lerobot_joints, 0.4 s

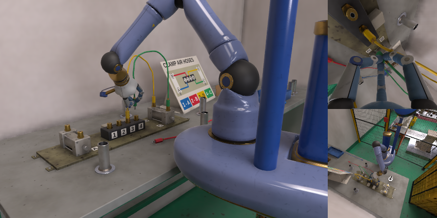R joints 23 37 43 115 101 -72 -40, 515 -86 146, 20 -68 -70, 22 -67 71, 5, tips 0 -7 141, 12 3 143, -12 2 143. Torso joints 590. Base. Camera -154 749 428, 51 -81 -29, -85 -53 -1
{"j1.pos": 23.0, "j2.pos": 37.0, "j3.pos": 43.2, "j4.pos": 115.4, "j5.pos": 100.7, "j6.pos": -72.4, "j7.pos": -40.2, "grip.pos": 3, "thumb_x.pos": 0.0, "thumb_y.pos": -7.4, "thumb_z.pos": 140.9, "index_x.pos": 11.7, "index_y.pos": 2.6, "index_z.pos": 143.2, "middle_x.pos": -11.9, "middle_y.pos": 2.1, "middle_z.pos": 143.3, "t1.pos": 590.1, "forward.pos": 0.0, "left.pos": 0.0, "turn_left.pos": 0.0}

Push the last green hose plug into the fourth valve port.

{"j1.pos": 23.4, "j2.pos": 39.2, "j3.pos": 41.1, "j4.pos": 115.5, "j5.pos": 97.3, "j6.pos": -70.3, "j7.pos": -38.7, "grip.pos": 0, "thumb_x.pos": 0.0, "thumb_y.pos": -3.5, "thumb_z.pos": 139.9, "index_x.pos": -2.8, "index_y.pos": -1.8, "index_z.pos": 135.9, "middle_x.pos": 3.3, "middle_y.pos": -1.6, "middle_z.pos": 136.6, "t1.pos": 590.1, "forward.pos": 0.0, "left.pos": 0.0, "turn_left.pos": 0.0}
